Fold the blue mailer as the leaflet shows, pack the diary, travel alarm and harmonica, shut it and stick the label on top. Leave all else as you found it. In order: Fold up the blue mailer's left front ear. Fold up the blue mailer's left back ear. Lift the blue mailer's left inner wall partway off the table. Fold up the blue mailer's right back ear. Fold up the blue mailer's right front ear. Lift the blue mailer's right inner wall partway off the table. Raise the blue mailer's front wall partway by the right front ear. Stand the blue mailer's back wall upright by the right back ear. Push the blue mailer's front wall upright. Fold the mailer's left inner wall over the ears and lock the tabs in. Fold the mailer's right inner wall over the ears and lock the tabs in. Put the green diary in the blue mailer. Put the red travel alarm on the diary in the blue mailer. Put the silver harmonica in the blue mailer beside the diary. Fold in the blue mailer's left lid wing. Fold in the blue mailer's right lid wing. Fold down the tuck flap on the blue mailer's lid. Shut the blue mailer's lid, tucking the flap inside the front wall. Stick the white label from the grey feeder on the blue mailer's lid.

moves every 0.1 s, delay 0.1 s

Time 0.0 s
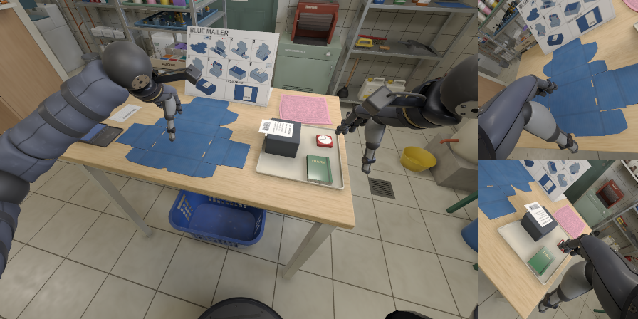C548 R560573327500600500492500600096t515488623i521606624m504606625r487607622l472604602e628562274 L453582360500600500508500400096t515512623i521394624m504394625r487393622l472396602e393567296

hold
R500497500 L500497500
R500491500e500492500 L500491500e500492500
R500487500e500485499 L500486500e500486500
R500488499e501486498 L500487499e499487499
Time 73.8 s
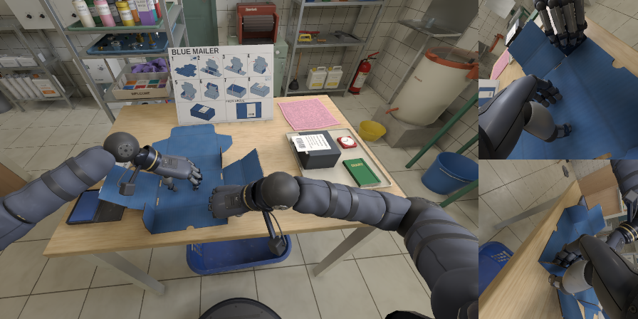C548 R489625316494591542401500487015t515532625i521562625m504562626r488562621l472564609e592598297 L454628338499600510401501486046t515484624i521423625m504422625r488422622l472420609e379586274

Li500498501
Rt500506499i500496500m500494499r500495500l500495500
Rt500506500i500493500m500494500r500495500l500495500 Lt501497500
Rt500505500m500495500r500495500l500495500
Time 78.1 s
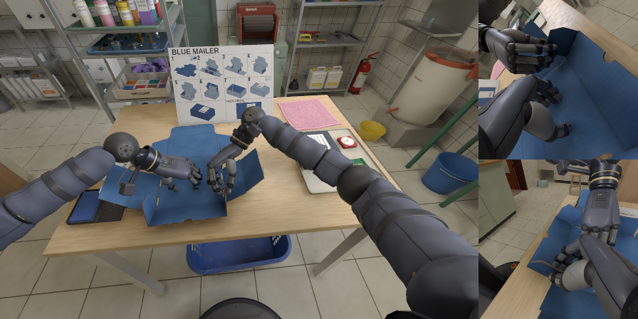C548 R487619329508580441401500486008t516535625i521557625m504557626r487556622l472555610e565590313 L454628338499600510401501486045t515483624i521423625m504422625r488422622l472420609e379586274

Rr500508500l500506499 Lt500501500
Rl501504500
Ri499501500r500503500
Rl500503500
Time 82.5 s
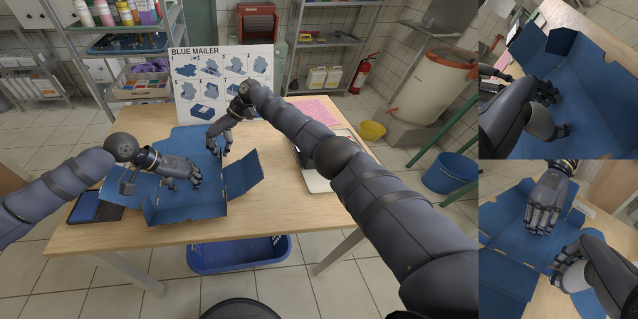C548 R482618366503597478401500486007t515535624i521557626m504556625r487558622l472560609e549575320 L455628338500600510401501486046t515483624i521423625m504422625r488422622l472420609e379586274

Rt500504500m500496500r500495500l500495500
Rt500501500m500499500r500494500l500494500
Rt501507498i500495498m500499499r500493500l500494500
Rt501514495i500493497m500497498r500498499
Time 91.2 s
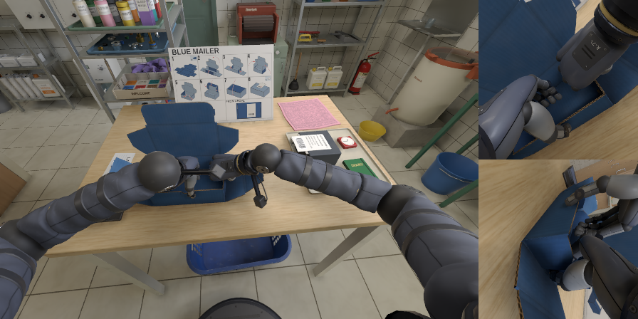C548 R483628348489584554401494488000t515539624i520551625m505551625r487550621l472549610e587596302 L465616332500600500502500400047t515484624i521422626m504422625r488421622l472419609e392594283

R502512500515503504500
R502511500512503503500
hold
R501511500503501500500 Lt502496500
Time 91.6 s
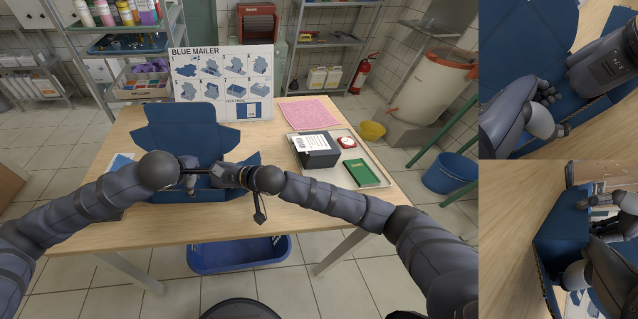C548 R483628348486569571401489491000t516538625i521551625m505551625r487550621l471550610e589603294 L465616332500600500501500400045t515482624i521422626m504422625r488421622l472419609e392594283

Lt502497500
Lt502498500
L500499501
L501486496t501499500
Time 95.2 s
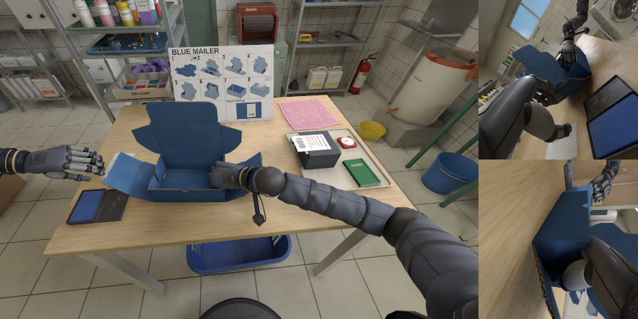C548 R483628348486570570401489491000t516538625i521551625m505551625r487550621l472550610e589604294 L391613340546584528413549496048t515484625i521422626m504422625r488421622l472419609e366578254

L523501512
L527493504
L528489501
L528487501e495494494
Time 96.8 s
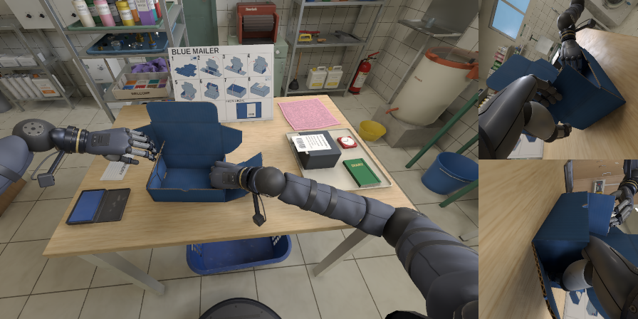C548 R483628348486570570401489492000t516538625i521552625m505551625r487550621l472550610e589604294 L429604346532587538406534500047t515484625i521423626m504422626r488421622l472419609e367577257

L514512505511497507500e498498496
L512515504510498506500i500496500
L510517504508498506500
L508517504507498506500
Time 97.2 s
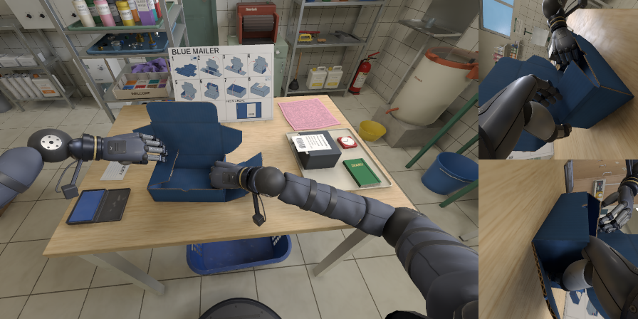C548 R483628348486570570401489492000t516538625i521552626m505551625r487550621l472550610e589604294 L434608348521582553403524500047t515484625i521423625m504422625r488421622l472419609e366577256

L506518504506499505500i500498500
L505519503505499505500
L503519502503499507500
L502517502502500507500
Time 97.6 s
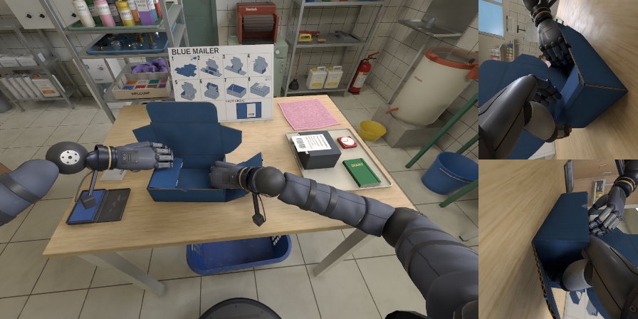C548 R483628348486570570401489492000t516538625i521552625m505551625r487550621l472550610e589604294 L437615350513578561401517500048t515484625i521420625m504422625r488421622l472419609e367579255

L501510502i500501500
Li500502500
hold
hold
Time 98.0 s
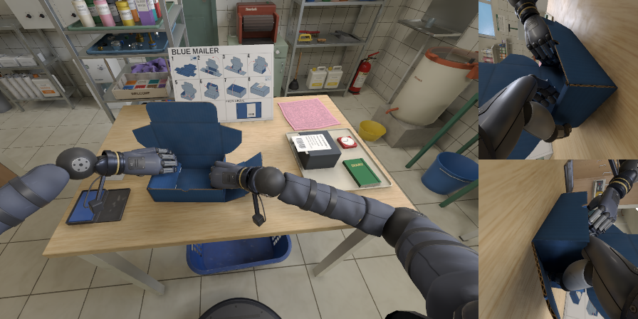C548 R483628348486570570401489492000t516538625i521552625m505551625r487550621l472550610e589604294 L437619350509578562401511500048t515484625i521420625m504422625r488421622l472419609e367580256

Li501502500
L500501501500500501500t500495500i501500500m500505500r500505500l500506500
L500502502500500502500i500499500
L500503502500500502500t500495500m500505500r500505500l500505500
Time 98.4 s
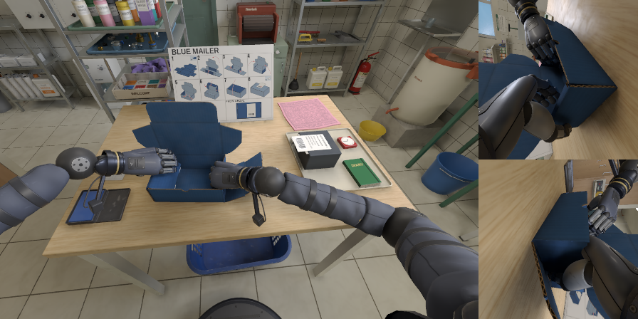C548 R483628348486570570401489492000t516538625i521552625m505551625r487550621l472550610e589604294 L437619350508578562401510500047t515484625i521421625m504423625r488422622l472420609e367580256

L500504502501500503500t500496500m500505500r500505500l500505500
L500504502501500503500t500496500m500505500r500505500l500505500
L500504502501500503500t500498499i500501500m499500500r500502500l500501500
L499504502500500502500t501484496i500509500m500503499
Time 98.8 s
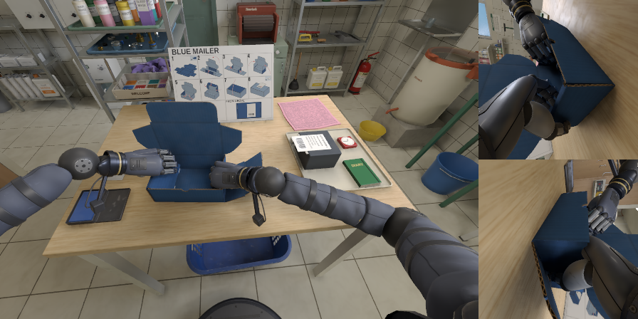C548 R483628348486570570401489492000t516538625i521552625m505551625r487550621l472550610e589604294 L437620350505577563400507500040t515479625i521419625m504429625r488429622l472428609e368580257

L499504502500500502500t503470491i500516498m500506498
L499504502t504465488i500519497m501510497r500499500
L501503501499500501500t504472490m500506498
L503503499499500501500t505474489
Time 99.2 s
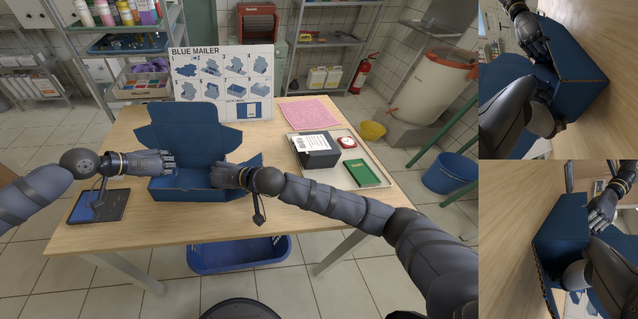C548 R484628348487570570401489492000t516538625i521552626m505550625r488549621l472549610e589604294 L436621351503577564400504500021t514468622i521430624m504434624r488429622l472427609e368580257

L504503499500500502500t505478490m500503498
L503504500t505473488i500513496m500510498r500507500l500507500
L502504500499501501500i500514496
L501505500t506473488m501511498r500506500l500506500
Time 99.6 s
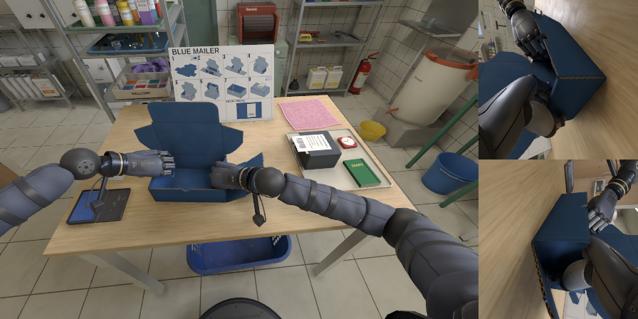C548 R484628348486569571401489492000t516538625i521552626m505550625r488549621l472549609e589604293 L435622351501577564400501499015t514464622i521433624m504436623r488430622l472428609e368580257

L500506500499500501500t506472488r500503500
L499506500
L498507500499500501500i499514496
L498508500m500511496
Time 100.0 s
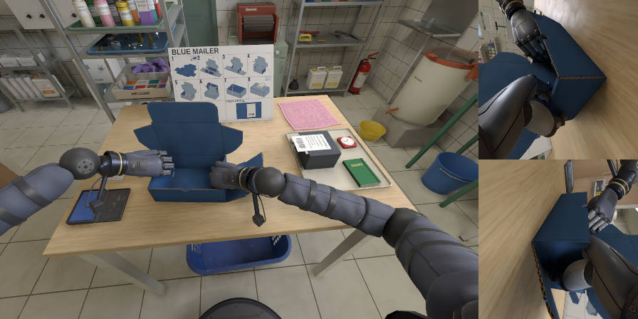C548 R483628348487569571401489492000t516538625i521552626m505550625r488549621l472549609e589604294 L435622351500577564400501500015t514464622i521433624m504436624r488436622l472434609e367580257

L497508500
hold
L497508501
hold
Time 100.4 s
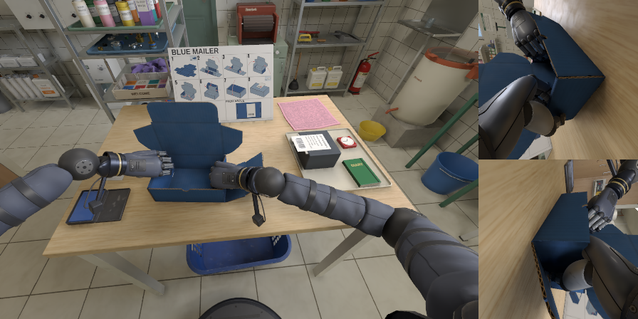C548 R483628348487569571401489492000t516538625i521552626m505550625r488549621l472549609e588604294 L434622351501577564400501500014t514464622i520433624m503436625r488437622l472434609e367580257

Lt507474488m501512495
hold
hold
L498506501
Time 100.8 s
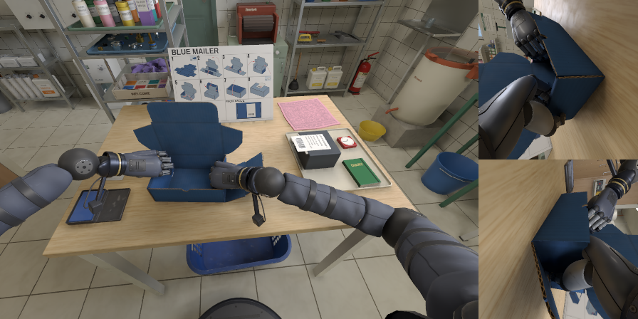C548 R483628348487569571401489492000t516538625i521552626m505550625r488549621l472549609e588604294 L434622351501577564400501500014t514463622i520433624m503436624r488437622l472434609e367580257

L498505501497499501500
L498503501496499501500
L498502501
L498500501497500501500
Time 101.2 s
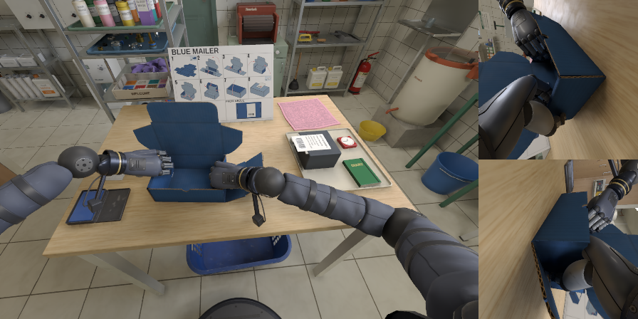C548 R483628348487569571401489492000t516538625i521552626m505550625r488549621l472549609e588604294 L434621351500579562400500500014t514463622i520433624m503436624r488437622l472434609e367580257

L498499501497500500500
L499498502t506473488i500517495m501515494r500502500l500503500
L499497502499499500500
hold
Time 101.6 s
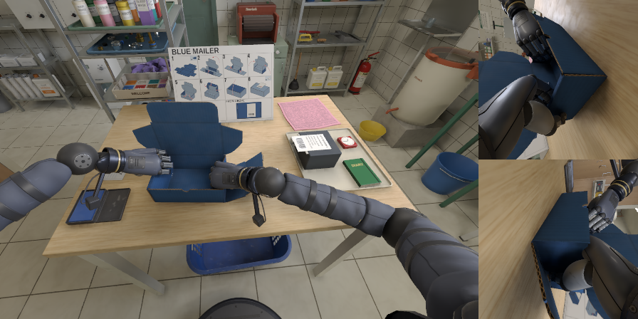C548 R483628348486569571401489492000t516538625i521552626m505550625r488549621l472549609e589604293 L434621350500580560400500500013t516463622i521433624m504436624r488438622l472436609e368579258

hold
Lt504473487i499517494m501515494r500502500l500501500
hold
L500501502499500500500i499515495m500514494r500506498
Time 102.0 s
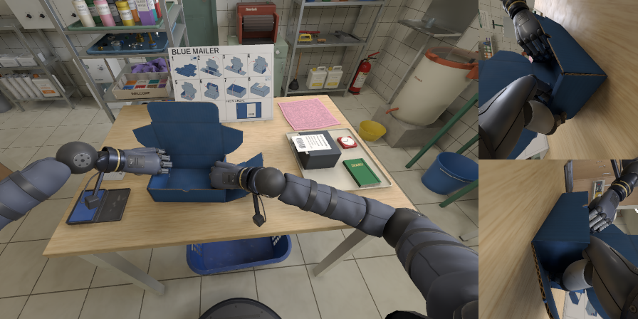C548 R483628348486569571401489491000t516538625i521552626m505550625r488549621l472549609e589604293 L434620350500580559400500500009t516462622i521437624m504439624r488439622l472437609e368579258

Lt504473488i500513496r501507497l501501500
hold
L501500501i500509497m501512495l500502500
hold
L501499501
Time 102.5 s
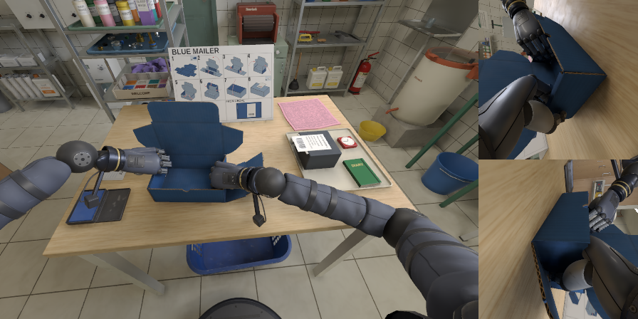C548 R483628348486569571401489491000t516538625i521552626m505550625r488549621l472549609e589604293 L434620350500581559400500500004t516460622i521441623m504441623r488441621l472439609e368579259

hold
L501498501
L500498501
hold
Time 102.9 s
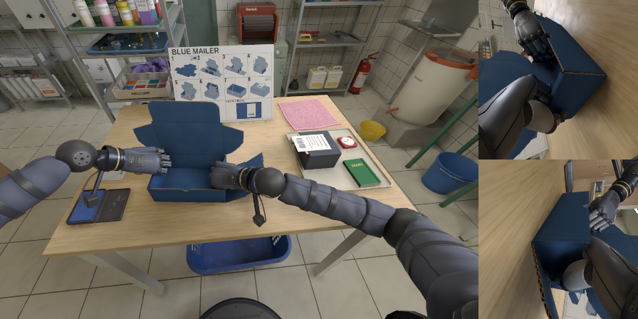C548 R483628348486569571401489491000t516538625i521552626m505550625r488549621l472549609e589604293 L434620350500581559400500500004t516460623i521441623m504441624r488441621l472440609e368579259

hold
L500500502
Lm501513494
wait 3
Le503510498
Le506519496
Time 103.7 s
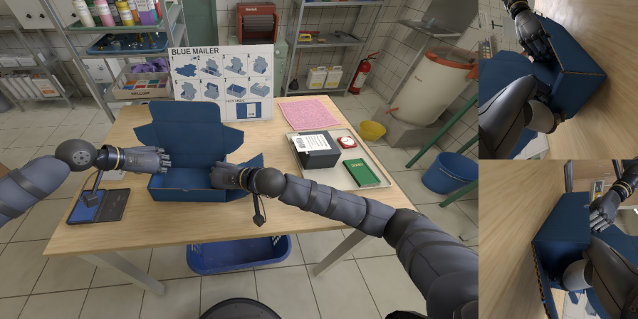C548 R483628348486569571401489491000t516538625i521552626m505550625r488549621l472549609e589604293 L434619351500581559400500501004t516460623i521441623m504441624r488441621l472440609e368579259

L500501501t503474488m500514493e508522496
Le510522497
Le511524497
Le513525497
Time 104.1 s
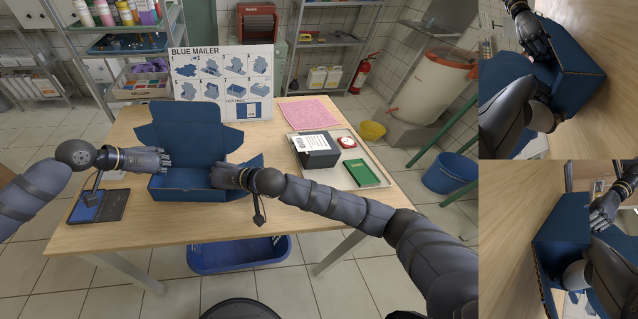C548 R483628348486569571401489491000t516538625i521552626m505550625r488549621l472549609e589604293 L434619350500581559400500501004t516460623i521441623m503441624r488441621l472440609e371587257

Le511519498
hold
hold
hold
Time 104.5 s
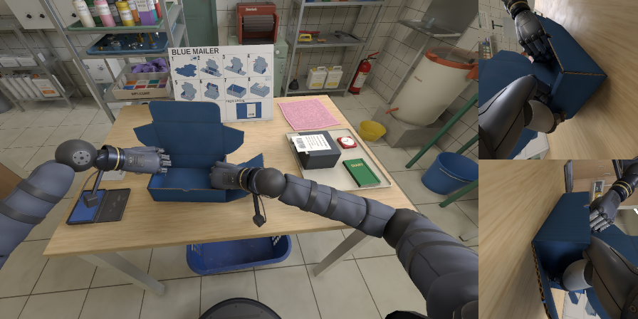C548 R483628348486569571401489491000t516538625i521552626m505550625r488549621l472549609e589604293 L434620350500581559400500501004t515460623i521441623m503441624r488441621l472440609e375595257

L500503501503499500500
L500505501506499500500
L500507500507500499500
L500508500508500499500
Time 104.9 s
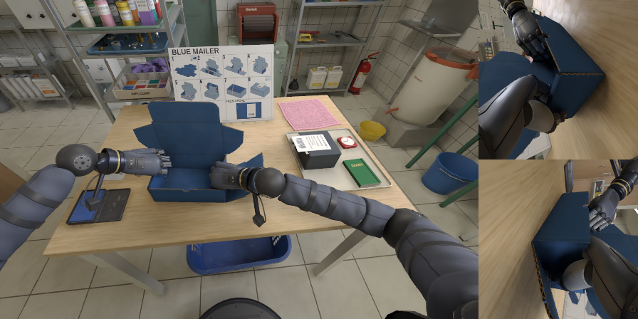C548 R483628348486569571401489492000t516538625i521552626m505550625r488549621l472549609e589604293 L434621350499578563400499500004t515460623i521441623m503441624r488441621l472440609e375595255

L501509501509500500500
L501510500509499500500
L501512500508499500500t503475488i500507498m502514492
L501514501508500500500
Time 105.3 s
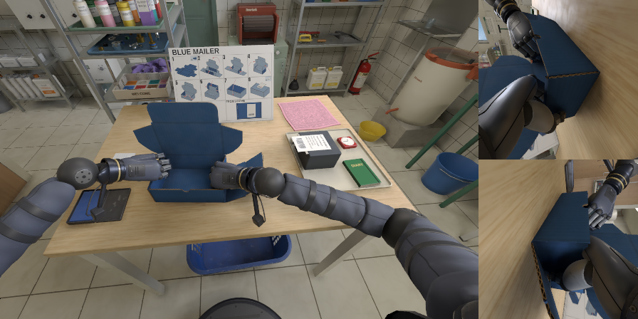C548 R483628348487569571401489492000t516538625i521552626m505550625r488549621l472549609e589604294 L434622351499568573400500500004t514460623i521442623m503441624r488441621l472440609e374597250

L501515501508500500500
L501516500508500500500
L500516500507500500500t506471484i499511495m500509497r500504499
L500516501505500500500
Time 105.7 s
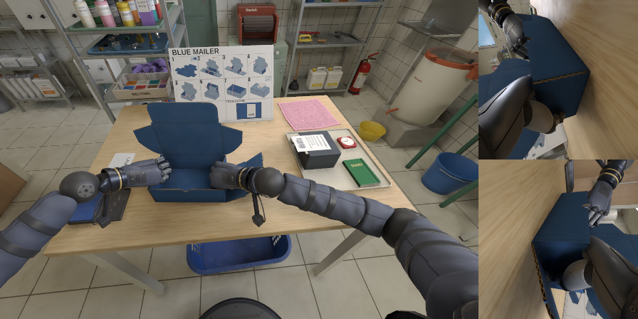C548 R483628348487569571401489492000t516538625i521552626m505550625r488549621l472549609e588604294 L434623351500557582400500499004t512460622i521442623m504442623r488441621l472440609e374598245

hold
L501515501501501501500
L501515501
hold
L501514501501501500500t505478490i500508497m501507497r500504499
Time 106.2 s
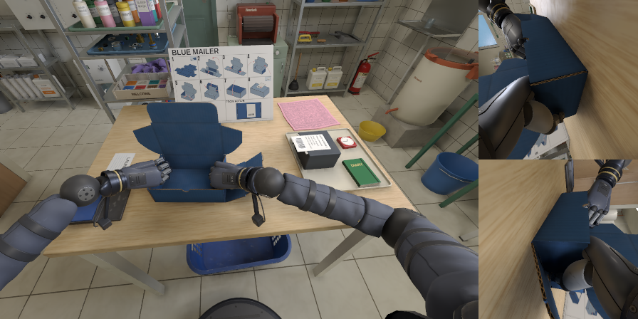C548 R483628348487569571401490492000t516538625i521552626m505550625r488549621l472549610e588604294 L433623351499556583400500499004t512460622i520441623m503441624r488440622l472440609e374598243

L501511502495501500500t502492497i500503499m500502499r500501500
L501507503488501500500t500501500i500499500m500499500r500499500l500499500
L501502504485501500500t501502500i500498500m500498500r500498500l500497500
L501494504484501500500t502503500i500497500m500497500r500496500l500496500
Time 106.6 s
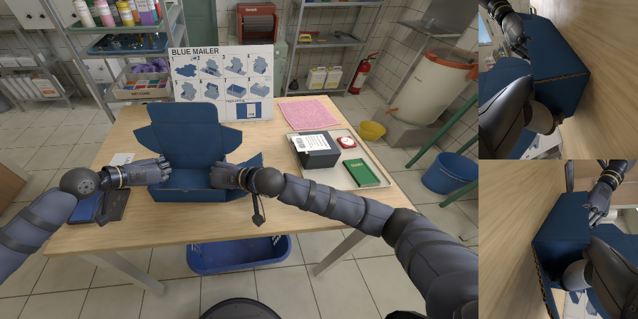C548 R483628348487569571401490492000t516538625i521552626m505550625r488549621l472549610e588604294 L434624350499565576400500499007t510462622i520440623m503440624r487440622l472439609e374598246

L501489504484500500500t501503500i500496500m500496500r500495500l500495500
L500485503485500500500t502517501i500486501m500488500r500487500l500489500
L500481502489500500500t502520502i501483502m500486501r500489500l500487501
L501476501492500500500t502516502i501488502m501488501r500489500l500487500
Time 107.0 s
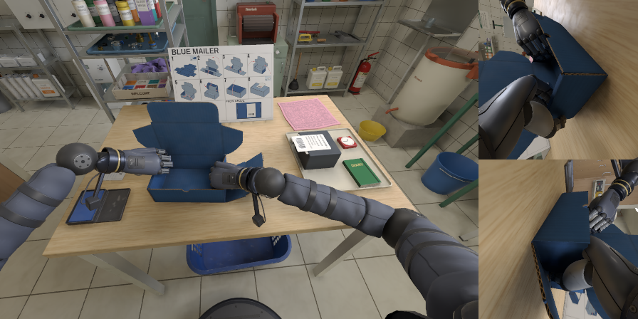C548 R483628348486569571401489492000t516538625i521552626m505550625r488549621l472549609e589604293 L434619351500580559400500500026t513472623i520431624m503432625r487430622l472430609e375595255

L502472498491500500500t502507501i501496501
L503470496487500500500
L509476491480500499500
L516486489474500500500
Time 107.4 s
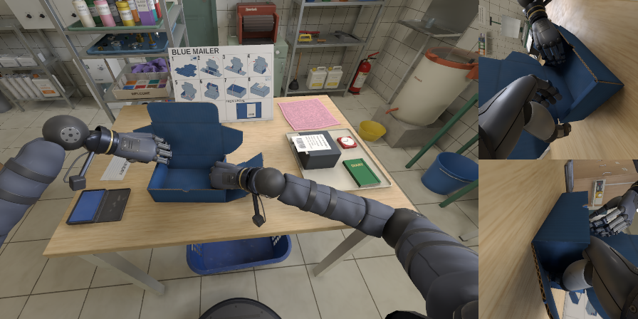C548 R483628348487569571401489492000t516538625i521552626m505550625r488549621l472549609e589604293 L435608348500589546400500500045t515483624i521423625m504423625r487423622l472420609e375590264

L525496492473500500500
L530502496476500500500
L521503499485500500500
L508501500
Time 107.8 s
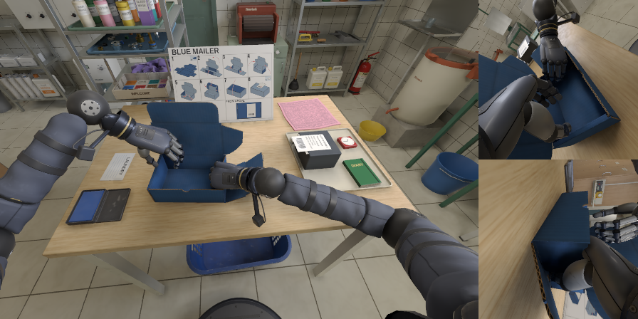C548 R483628348486569571401489492000t516538625i521552626m505550625r488549621l472549609e589604293 L446606343500599511400500500045t515483624i521423625m504423625r487422622l472420609e383588278

hold
L499501501500500500500
hold
L501503502
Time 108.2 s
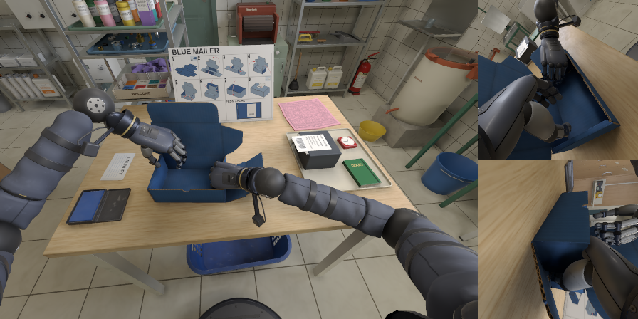C548 R483628348486569571401489492000t516538625i521552626m505550625r488549621l472549609e589604293 L446606343500600509400500500045t515483624i521423625m504423625r487422622l472420609e385587280

L503514501
L504526499
L505533499
L506536499
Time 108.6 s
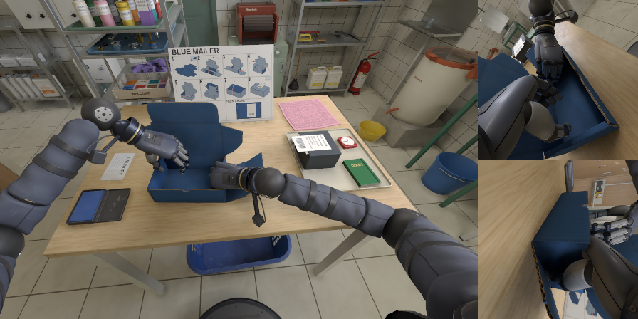C548 R483628348486569571401489492000t516538625i521552626m505550625r488549621l472549609e589604293 L447613342500600509400500500045t515483624i521423625m504423625r487422622l472420609e385590279

L505533499500501500500
L502527500
L501520501
L501516501
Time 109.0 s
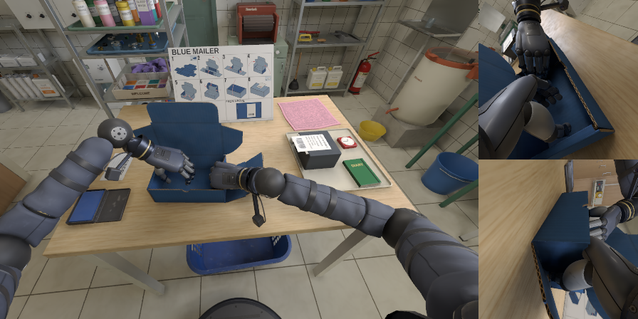C548 R483628348486569571401489492000t516538625i521552626m505550625r488549621l472549609e589604293 L449626342500600509400500501045t515483624i521423625m504423625r487422622l472420609e387595276

L500513501
L500510501
L499510501i500499501
hold
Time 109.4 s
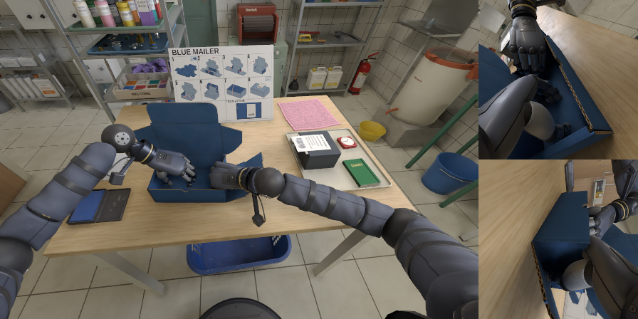C548 R483628348487569571401489492000t516538625i521552626m505550625r488549621l472549610e588604294 L449629342501600510400500501045t515484624i521424625m504423625r487422622l472420609e387597276

Li500498501
hold
Rt501513495i500492497
Rt500505499i500497499m500499500r500499500l500499500 Li500497501
Rt500499500i500501500m500501500r500501500l500501500
Rt500498500i500502500m500502500r500503500l500502500 Li500496501
Rt500497500i500504500m500504500r500504500l499503500
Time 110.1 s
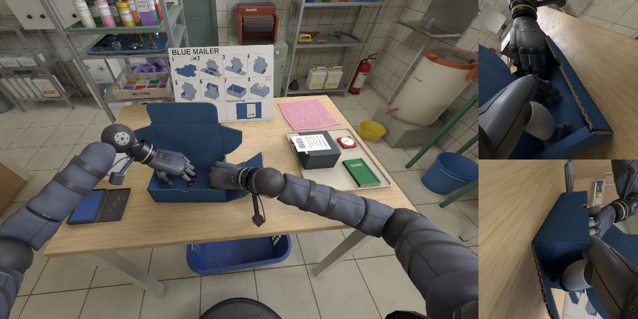C548 R483628348487569571401489492000t516536625i521552626m505551625r487549621l472549610e588604294 L449628342501600510400501501045t515484624i521424625m504423625r487422622l472420609e387597276

Rt500497500i500505500m500505500r500505500l500505500
Rt500489499i500516500m500512500r500510500l500517500 Li500495500
Rt499487499i500517500m500513500r500515500l500516500
Rt499490499m500512500l500511500
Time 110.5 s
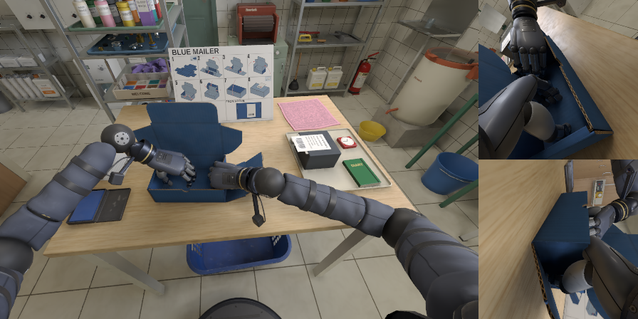C548 R483628348486569571401489492011t516532625i521559625m505557625r487556621l472557610e588604294 L449628342501600510400501501045t515484624i521424625m504423625r487422622l472420609e387597275

Rt500491501i500504500r500509501l501507499
Rt501492501i500499500
Rt501492501 Li500495501
Rt501492501 Lt501501500
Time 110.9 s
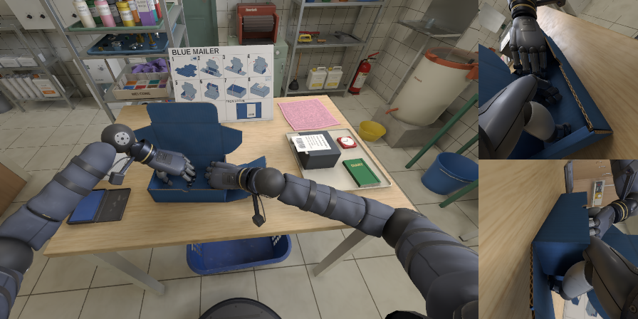C548 R483628348486569571401489491029t514526623i521570625m504569625r487569622l473570609e589604294 L449628342501600510400500501045t515483624i521423625m504423625r487422622l472420609e387597276

R503509503t501491501
R503506503t502492502
R502503503t502492502
R502499502
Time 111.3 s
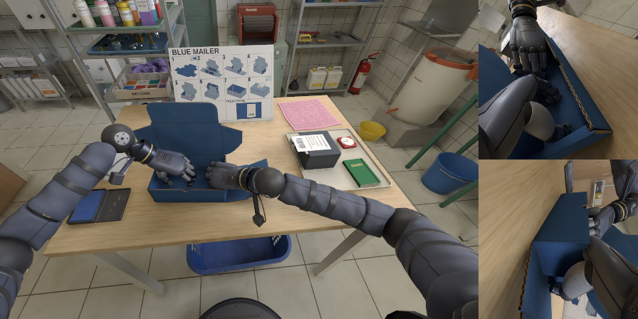C548 R483628348486569571401489491032t514523624i521569625m504569625r487570622l473571609e589604294 L449628342501600510400501501045t515483624i521423625m504423625r487422622l472420609e387597275

R501491502t503495501 L499510501t501501501
R501482502
R500473502t500504499 Li499494502
R500468502t499507499
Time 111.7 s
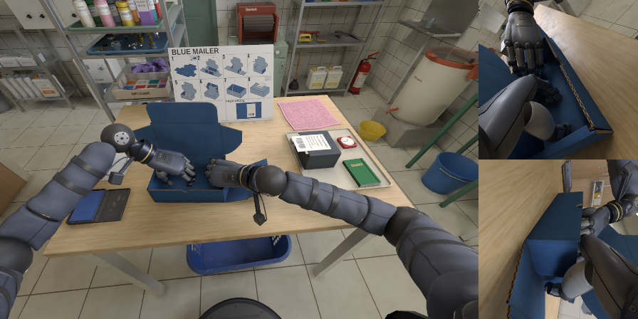C548 R484623348486568572401489491038t516517625i521569625m504569625r487570622l473571609e589603294 L449628342501600510400501501045t515483624i521423625m504423625r487422622l472420609e387596275

R505462502t499507499
R512458502
R520461502499500500500 Li500493500
R527468502496500501500
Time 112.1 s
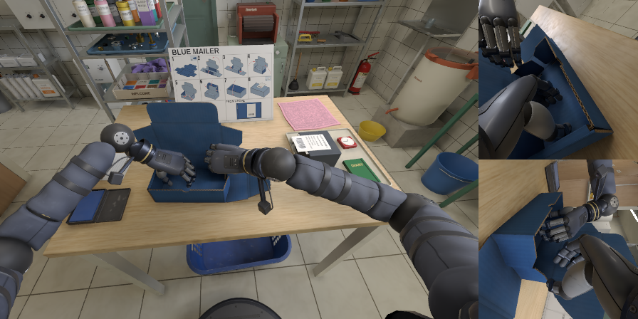C548 R486607348486567573401489491031t515523624i521569625m505569625r487570622l473571609e591595299 L449628342501600510400501502045t515483625i521424626m504423625r487422622l472420609e387597275

R538478501486499505500 Lt500502500
R546486500476498509500 Li500493500
R551491500470498512500e538485473
R554493500467499514500e527505468 Lt500502500
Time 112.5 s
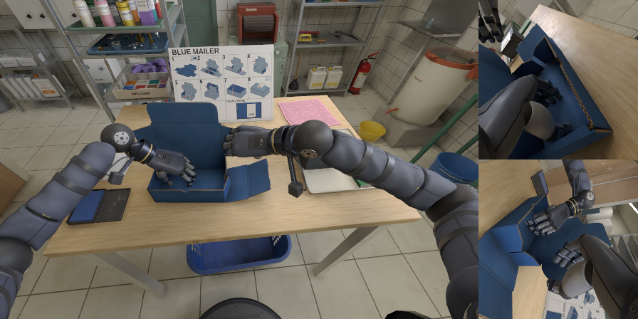C548 R501597347480578559402481492030t515524624i521569625m505569625r487570622l473571609e606584296 L449628342501600510400501501045t515483625i521423626m504423625r487422622l472420609e387596275

R552500499472498514500e519515466
R545513500484499513500e518513464
R536528501494500510500 Lt500502500i499493501
R528540502498500508500
